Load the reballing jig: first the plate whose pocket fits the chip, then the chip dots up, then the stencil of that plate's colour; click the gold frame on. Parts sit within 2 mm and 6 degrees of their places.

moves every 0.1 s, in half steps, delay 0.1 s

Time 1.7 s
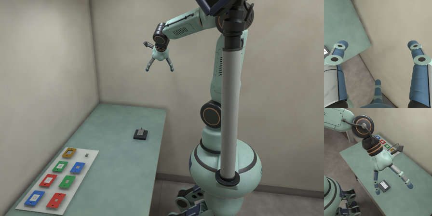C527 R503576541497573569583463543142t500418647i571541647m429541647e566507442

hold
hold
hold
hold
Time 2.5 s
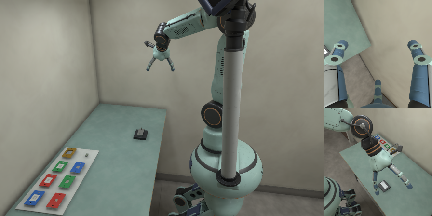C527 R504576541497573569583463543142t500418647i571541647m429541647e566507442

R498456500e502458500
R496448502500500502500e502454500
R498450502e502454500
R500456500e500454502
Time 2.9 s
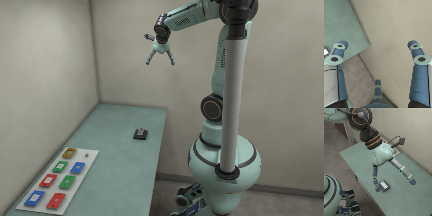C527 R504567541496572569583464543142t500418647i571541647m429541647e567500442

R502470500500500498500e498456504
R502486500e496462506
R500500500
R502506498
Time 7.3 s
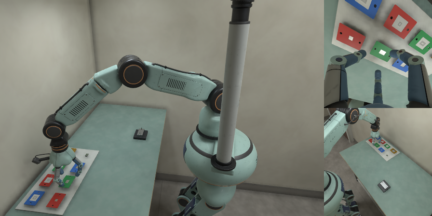C527 R410666409500600501509499600064t500460647i534520647m466520647e478554428

hold
hold
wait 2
R496512502
R492522504
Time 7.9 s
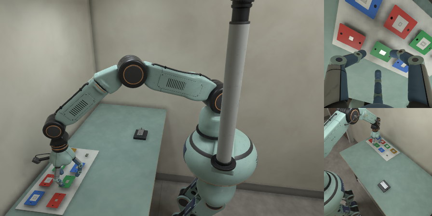C527 R410666409500600500509500600064t500460647i534520647m466520647e478555428

R490526505
R490524505
R494526502
R496524502
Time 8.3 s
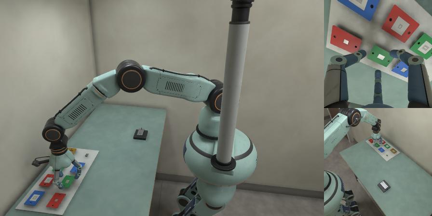C527 R408671410500600500509500600064t500460647i534520647m466520647e477560428

R498520500
R500514500
R502510500
R500506500
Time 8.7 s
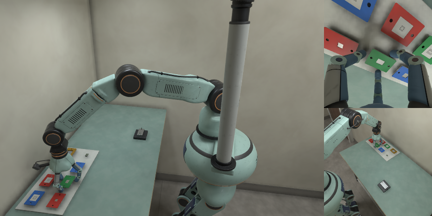C527 R408676410500600500509500600064t500460647i534520647m466520647e476564428

hold
hold
Rt500505500i495497500m505497500
R502504500i492495500m509495500
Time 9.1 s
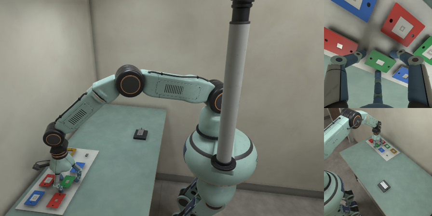C527 R407676410500600500509500600064t500460647i534520646m465520647e476564428

Rt500505500i496497500
Rt500505500i496497500m505497500
Rt500505500i495497500m505498500
Rt500501500i498500500m502499500
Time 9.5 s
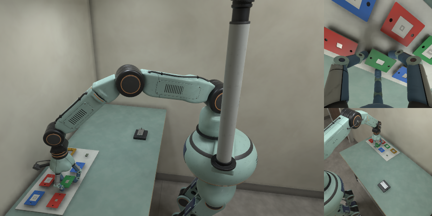C527 R408676410500600500509500600053t500467647i531518647m470517647e476564428

Rt500502499i494497498m507496498
Rt500503498i491495497m510495496
Rt500505498i492496498m509495497
R500500498t500505499i492496498
R500494498
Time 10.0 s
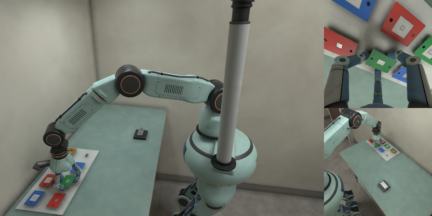C527 R408676410500600500509500600049t500469646i529517646m472516646e476564428

R500482500
R500470502m509497498
R502450502i492497498
R504432506
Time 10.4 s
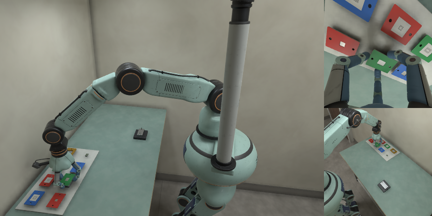C527 R408672410500600500509500600048t500470646i530516646m472515646e476561428

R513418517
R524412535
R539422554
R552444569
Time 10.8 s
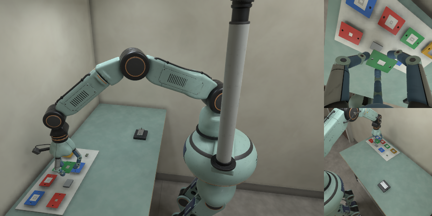C527 R411655414500600500509500600048t500470646i530516646m472515646e481546432

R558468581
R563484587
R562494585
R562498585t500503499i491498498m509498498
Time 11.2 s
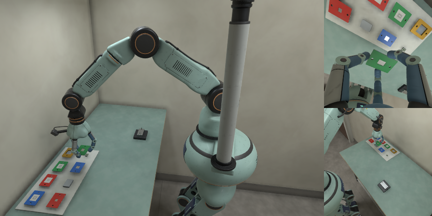C527 R424647431500600499509501600048t500470646i530516646m472515646e489529441

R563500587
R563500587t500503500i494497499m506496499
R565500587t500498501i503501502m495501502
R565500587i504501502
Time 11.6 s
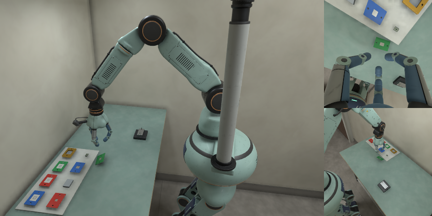C527 R438647450500600499509501600035t500473645i521514644m480513645e496521451

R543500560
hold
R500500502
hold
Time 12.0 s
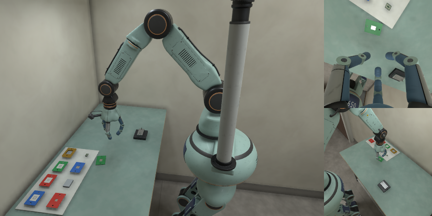C527 R448647462500600499509501600042t500471646i525515646m475515647e500517457

hold
R497502482500498500500t500489500i510505500m491505500
R492506462500494500500
R487520451500490500500
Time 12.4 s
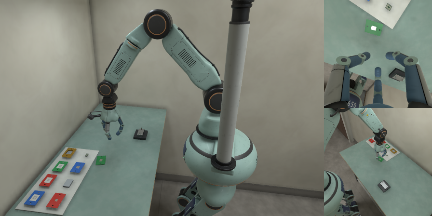C527 R447647461500600500509500600046t500469646i526515646m473515647e500517456

R487538449500488500500
R490556458500488500500i501501500
R493564472500486502500
R495564482500484502500
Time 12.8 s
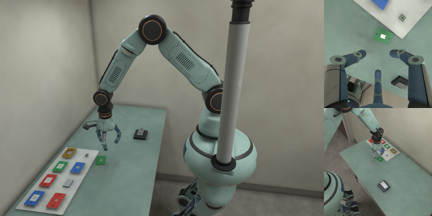C527 R445655451501600500500500600064t500460646i535520646m466520647e494522451

R497556488500486500500
R500544492500486500500
R500526496500488502500
R500512498500490502500
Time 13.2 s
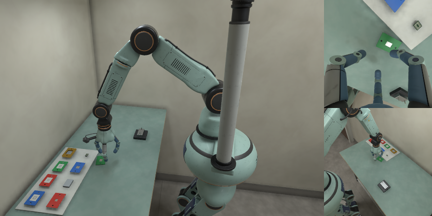C527 R444667448501600500489500599064t500460646i534520646m466520647e487531450

R500506498500492500500
hold
hold
hold
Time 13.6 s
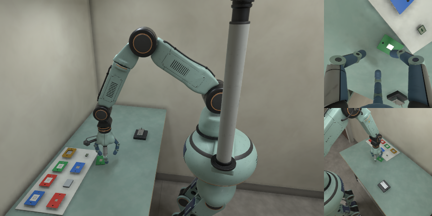C527 R444669447500600500483500599064t500460646i534520646m466520647e487532449

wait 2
R500514500
R500528500
R500530500
R500526500
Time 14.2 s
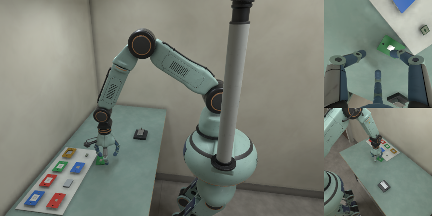C527 R444672447500600500483500599064t500460646i534520646m466520647e485534449

R500520500
R500512500
R500508500
R500504500
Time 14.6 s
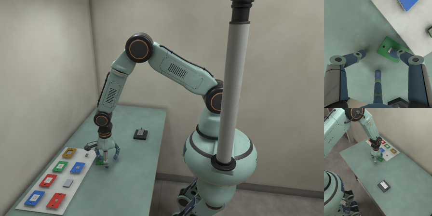C527 R443676447500600500483500599064t500460646i534520646m466520647e483538449

R502502500
R506500500
R512500499
R516500499
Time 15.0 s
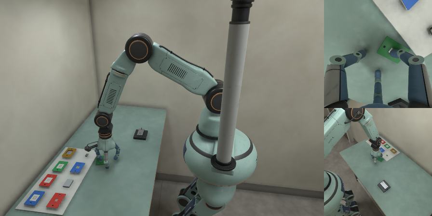C527 R444677447500600500483500599064t500460646i535520646m466520647e483538449

R520500499
R518500499
R514500499
R510500497
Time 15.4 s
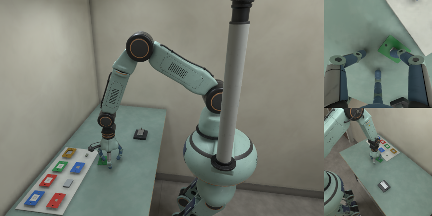C527 R448677447500600500483500599064t500460646i535520646m466520647e484536449

R504494498
R500486500
R488478503
R476474505
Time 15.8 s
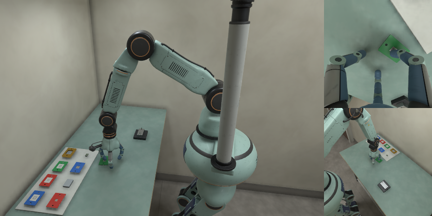C527 R449676447500600500483500599064t500460646i535520646m466520647e485535449

R466476506
R460480506
R466488506
R478496505
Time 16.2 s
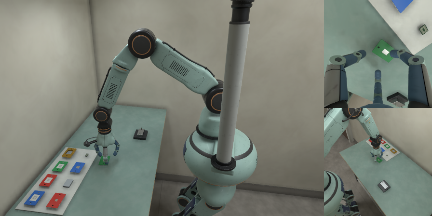C527 R442670448500600500483500599064t500460646i535520646m466520647e486534450

R490498503
hold
hold
hold
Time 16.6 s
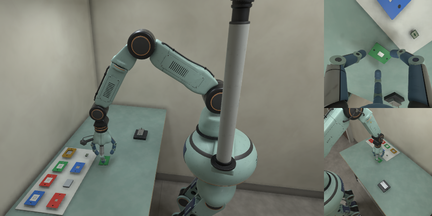C527 R439670449500600500483500599064t500460646i535520646m466520647e485534450

R498512500500506500500
R494524500500514500500
R494530502500516500500
R496528502500516500500
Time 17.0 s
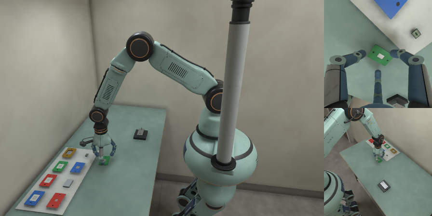C527 R439673449500600500490500599064t500460646i535520646m466520647e484537450

R500522500
R500516500
R502510500
R500504500
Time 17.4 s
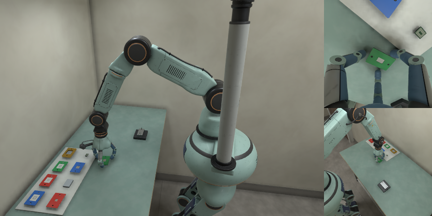C527 R438677449501600500495500600064t500460646i535520646m466520647e482541450

R500502500
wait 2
Rt500511500i490494500m511494500
hold
Rt500511500i490494500m511494500
Rt500501500i498499500m503498499
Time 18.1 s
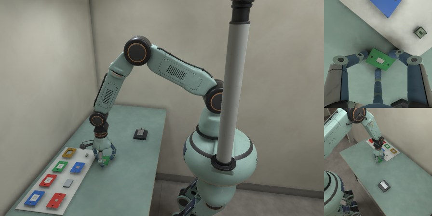C527 R438677449500600500495500600051t500468646i530517647m470517647e482541450

Rt500504499i495497498m507496497
Rt500505499i493496498m509495497
hold
Rt500504499
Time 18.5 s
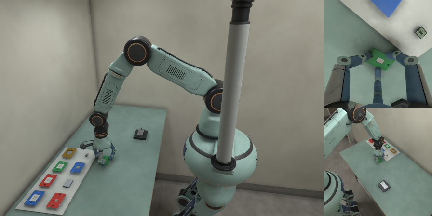C527 R438677449500600500495500600042t500474646i526514646m474514646e482541450

R500500500
Ri493498498
R500498500
R500496500
R500492500
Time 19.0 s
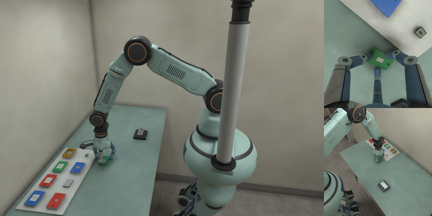C527 R438677449500600500495500600040t500475645i527513646m474513646e482541450

R500486500
R500476500
R500464500
R502446502
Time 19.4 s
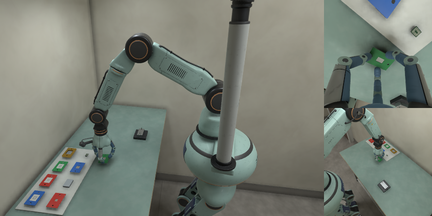C527 R438674449500600500495500600040t500475645i527513646m474513646e483538450

R506430508500502500500
R515420521
R526420537500504500500
R539432550
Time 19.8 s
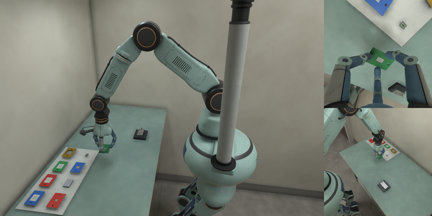C527 R441658452500600500496500600040t500475645i527513646m474513646e490527451

R549450564500504500500
R556468573500504498500
R558484577500504498500
R560494579500504500500
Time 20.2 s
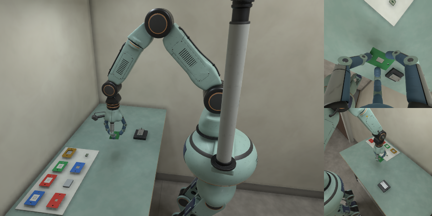C527 R452648466500600500499500600040t500475645i527513646m474513646e501516458

R562498579500504500500
R560502579500506498500
R560504579502506498500
R560508579
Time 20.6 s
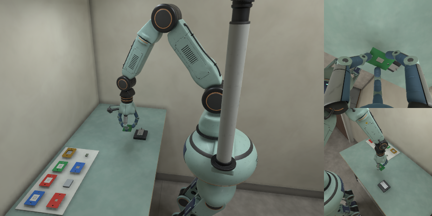C527 R464648481500600499503501600040t500475645i527513646m474513646e507512467

R560512577502504500500
R556514571
R545514558500504498500
R532512542500504498500
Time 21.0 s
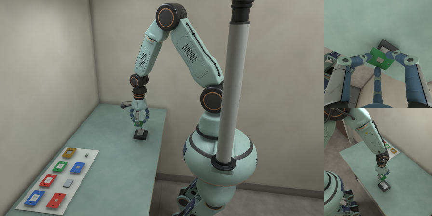C527 R479650499500600500506500600040t500475645i527513646m474513646e512511477

R519508525502504500500
R511504513502504500500
R506502508
hold
